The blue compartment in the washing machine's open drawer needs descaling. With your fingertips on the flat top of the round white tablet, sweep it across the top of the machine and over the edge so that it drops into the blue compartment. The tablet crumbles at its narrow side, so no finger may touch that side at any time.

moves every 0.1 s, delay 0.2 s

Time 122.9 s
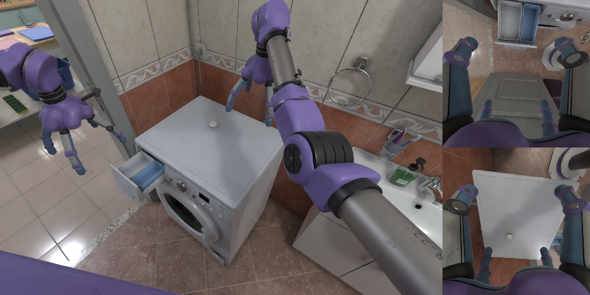C547 R533605404500600500403500476195t500390679i609500679m500609679r391500679 L388619364500600500597500524196t500610679i610500679m500390679r390500679

hold
L502501502501500499500
L504502506503501497500
L507503511505502495500
L510504515507503492500
L514505519509504490500
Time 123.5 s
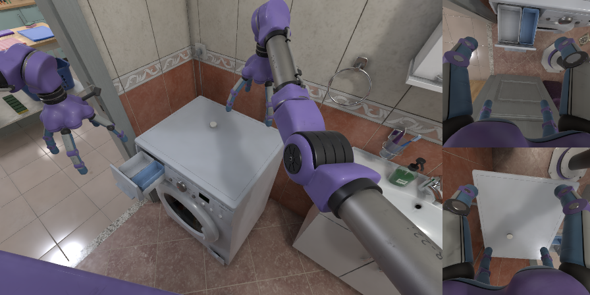C547 R533605404500600500403500476195t500390679i609500679m500609679r391500679 L389619365503600503597497523196t500610679i610500679m500390679r390500679

L517507523511505488500
L520507527513505488500
L523507529514505487500
L524506530514505487500
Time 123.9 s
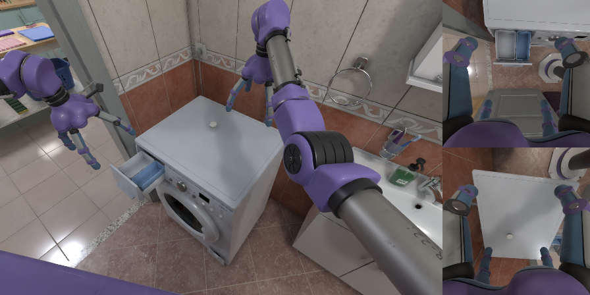C547 R533605404500600500403500476195t500390679i609500679m500609679r391500679 L396621374518597515597480515196t500610679i610500679m500390679r390500679

L525507531514505487500
L527507532515505487500
L528506532515505489500
L528506532514505490500
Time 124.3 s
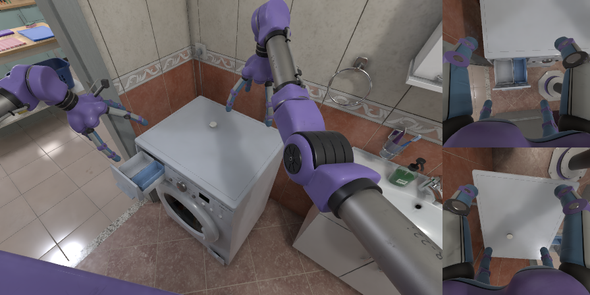C547 R533605404500600500403500476195t500390679i609500679m500609679r391500679 L406624387537588531592461502196t500610679i610500679m500390679r390500679

L528506533513505492500
L529505533512505494500
L533504533511505495500
L535504535511505496500
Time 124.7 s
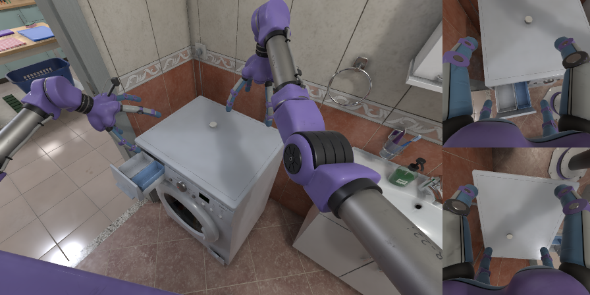C547 R533605404500600500403500476195t500390679i609500679m500609679r391500679 L418625400551575543585450486196t500610679i610500679m500390679r390500679

L537504537510505496500
L539503538509505497500
L541503538509505498500
L542503537508504499500
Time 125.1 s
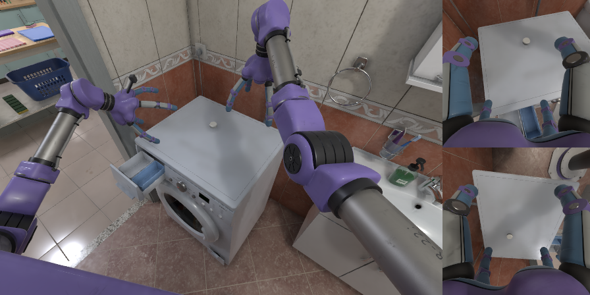C547 R533605404500600500403500476195t500390679i609500679m500609679r391500679 L433627415560564548580447472196t500610679i610500679m500390679r390500679

L543503537508504500500
L543503536507504501500
L544504535507503502500
L544504533506503503500
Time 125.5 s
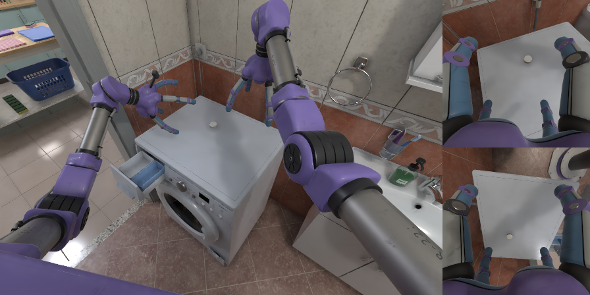C547 R533605404500600500403500476195t500390679i609500679m500609679r391500679 L452628431564558550576449460196t500610679i610500679m500390679r390500679

L545505532506503504500
L545507532506503505500
L545510530506503505500
L542511527506502505500
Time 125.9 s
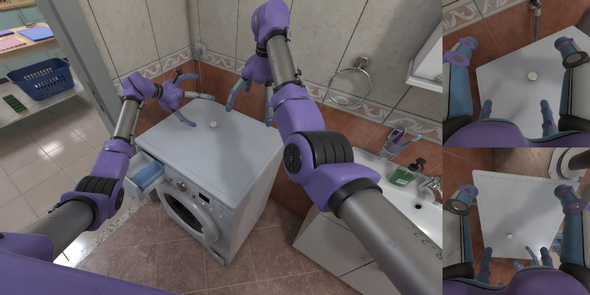C547 R533605404500600500403500476195t500390679i609500679m500609679r391500679 L471629445565556551575456451196t500610679i610500679m500390679r390500679

L536512522506501506500
L529511517505501506500
L522510512504501505500
L515508508503500503500
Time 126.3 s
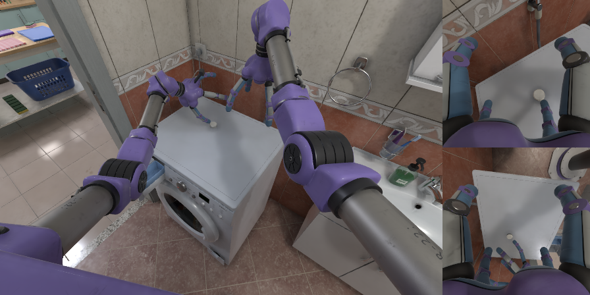C547 R533605404500600500403500476195t500390679i609500679m500609679r391500679 L488634455563557553576466445196t500610679i610500679m500390679r390500679

L510506505502500502500
L505504503
L502502501
hold
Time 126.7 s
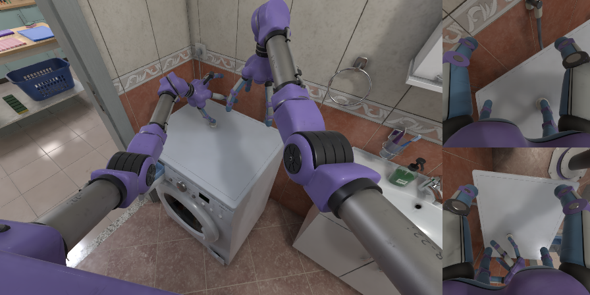C547 R533605404500600500403500476195t500390679i609500679m500609679r391500679 L495637459562557554576471442196t500610679i610500679m500390679r390500679

hold
hold
L499501501
L497502502500500501500
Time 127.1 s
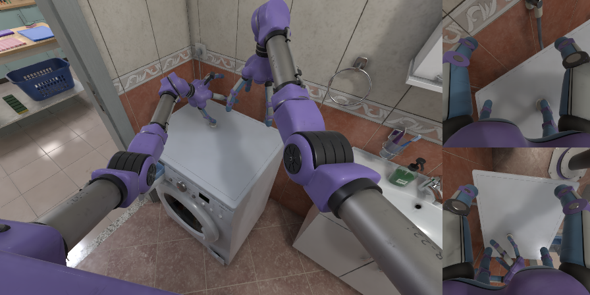C547 R533605404500600500403500476195t500390679i609500679m500609679r391500679 L495637459562557554577472442196t500610679i610500679m500390679r390500679

L496503503
L497505502
L499506500
L500506500
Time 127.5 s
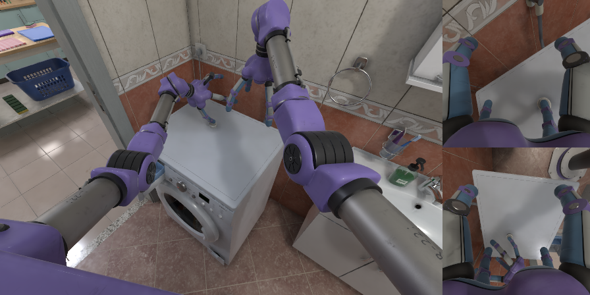C547 R533605404500600500403500476195t500390679i609500679m500609679r391500679 L494638459561558554577472442196t500610679i610500679m500390679r390500679

L500507500
L500500500
Lr496498499
L500499500r496498498
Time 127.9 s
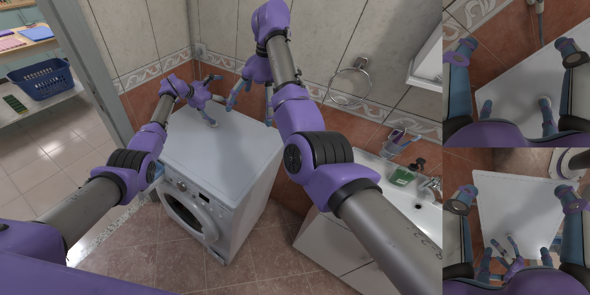C547 R533605404500600500403500476195t500390679i609500679m500609679r391500679 L494639460561558554577472443196t500610679i610500679m500390679r394502680

Lr498499499
hold
hold
L499500499
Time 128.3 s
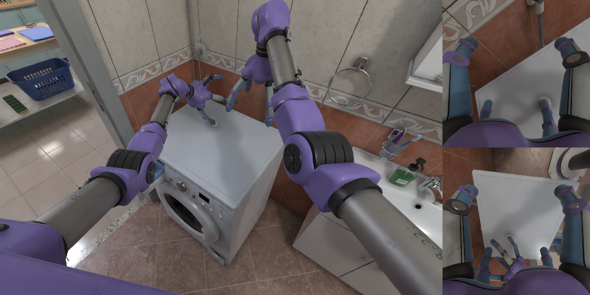C547 R533605404500600500403500476195t500390679i609500679m500609679r391500679 L494639459561558554577472443196t500610679i610500679m500390679r391500679

L496501497r498500499
L491501495
L486501493r497500499
L482501491
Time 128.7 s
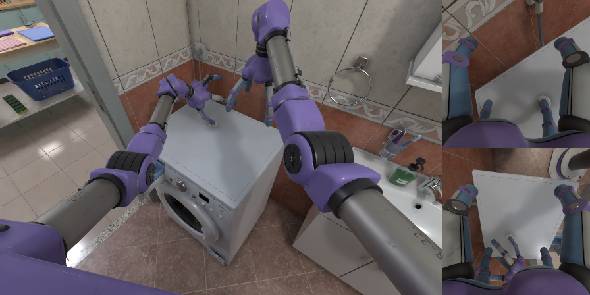C547 R533605404500600500403500476195t500390679i609500679m500609679r391500679 L493639459561558554577472443196t500610679i610500679m500390679r392500679

L476501487r496499499
L469502483
L463502479
L459502476r495498499
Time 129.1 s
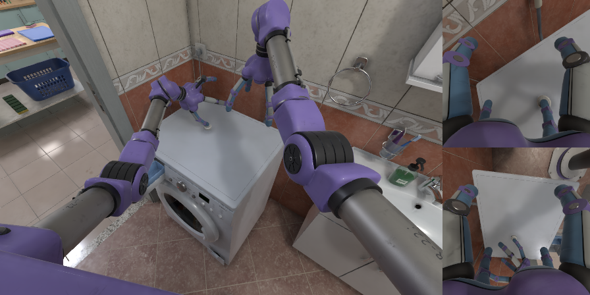C547 R533605404500600500403500476195t500390679i609500679m500609679r391500679 L482639453561558554577472443196t500610679i610500679m500390679r392501679

L458502475
L457502475r494498498
L458502474
L458502473r493497497
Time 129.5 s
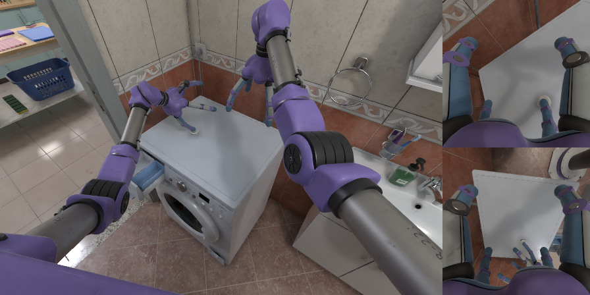C547 R533605404500600500403500476195t500390679i609500679m500609679r391500679 L467639444561558554577472443196t500610679i610500679m500390679r392501680

L459502472
L460502471r492497496
L464502470
L468502470r491498496
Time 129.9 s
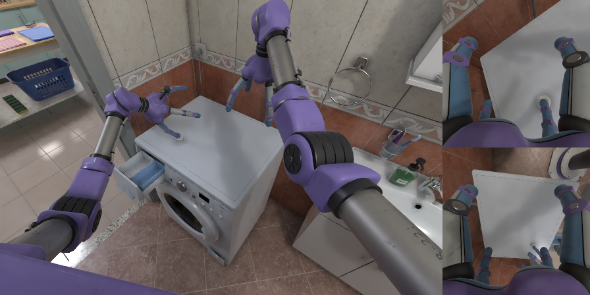C547 R533605404500600500403500476195t500390679i609500679m500609679r391500679 L450639433561558554577472443196t500610679i610500679m500390679r392500680

L473502472
L477502475
L481502477
L483502479
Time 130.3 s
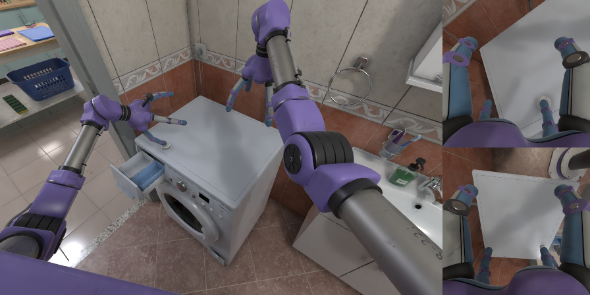C547 R533605404500600500403500476195t500390679i609500679m500609679r391500679 L438639421561558554577472443196t500610679i610500679m500390679r391500679

L485502480
L486502481
L486502482r491498496
L486499483
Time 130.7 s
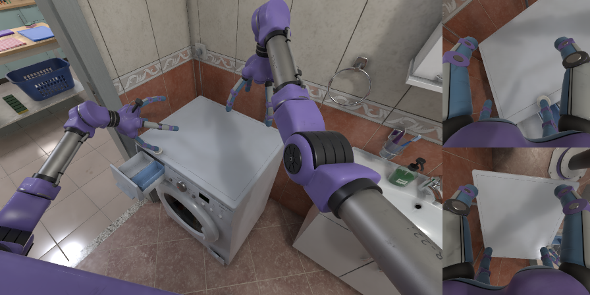C547 R533605404500600500403500476195t500390679i609500679m500609679r391500679 L431639412561558554577472443196t500610679i610500679m500390679r391500679

L486493484
L488484485r502501501
L490476486r506502503
L491469488r507502503
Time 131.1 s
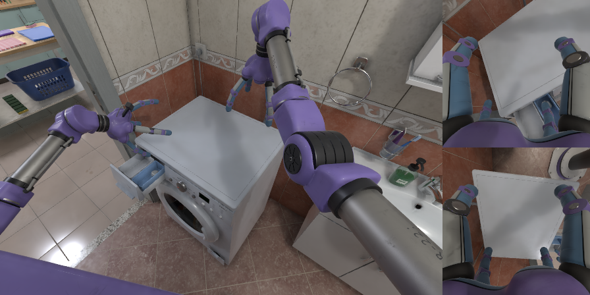C547 R533605404500600500403500476195t500390679i609500679m500609679r391500679 L426637405561558554577472443196t500610679i610500679m500390679r383498676

L493463490
L495461492
L497466494
L498475497
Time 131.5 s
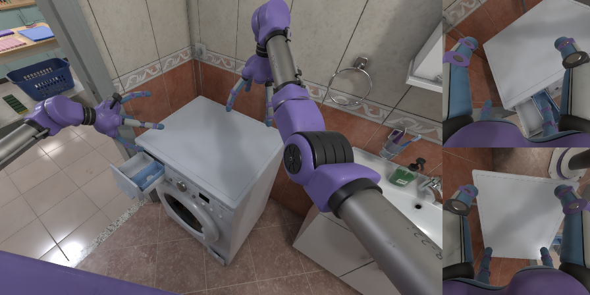C547 R533605404500600500403500476195t500390679i609500679m500609679r391500679 L422623400561558554577472443196t500610679i610500679m500390679r390500679

L498487499
hold
hold
hold
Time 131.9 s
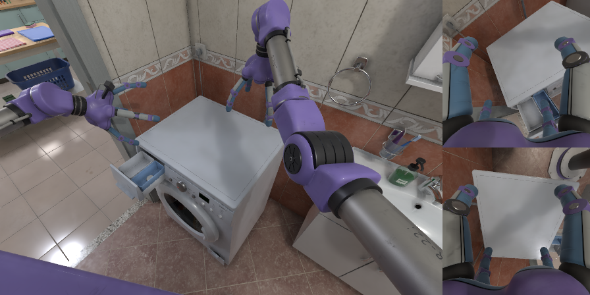C547 R533605404500600500403500476195t500390679i609500679m500609679r391500679 L421614399561558554577472443196t500610679i610500679m500390679r390500679

hold
hold
hold
hold
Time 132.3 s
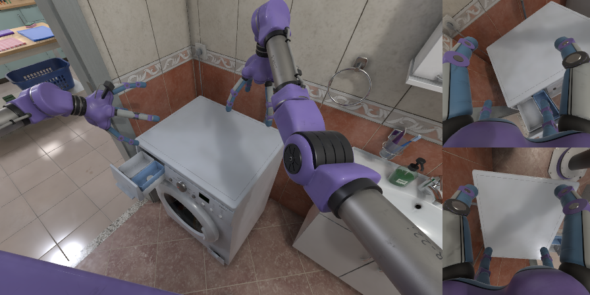C547 R533605404500600500403500476195t500390679i609500679m500609679r391500679 L421615399561558554577472443196t500610679i610500679m500390679r390500679

hold
hold
hold
hold
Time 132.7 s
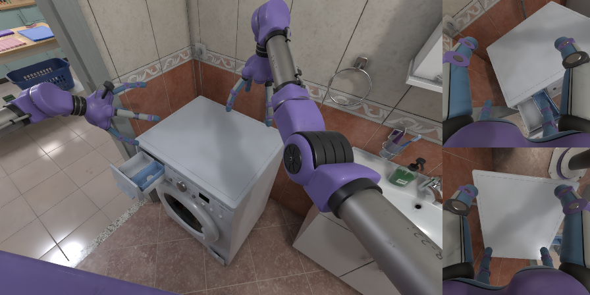C547 R533605404500600500403500476195t500390679i609500679m500609679r391500679 L421615399561558554577472442196t500610679i610500679m500390679r390500679

hold
hold
hold
hold
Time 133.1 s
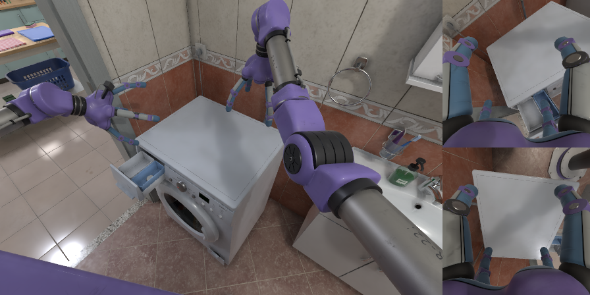C547 R533605404500600500403500476195t500390679i609500679m500609679r391500679 L421615399561558554577472442196t500610679i610500679m500390679r390500679

hold
hold
hold
hold
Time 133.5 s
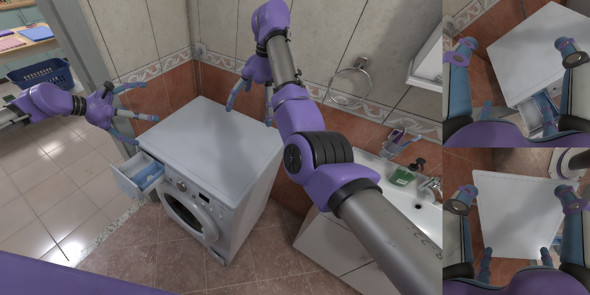C547 R533605404500600500403500476195t500390679i609500679m500609679r391500679 L421615399561558554577472442196t500610679i610500679m500390679r390500679

done
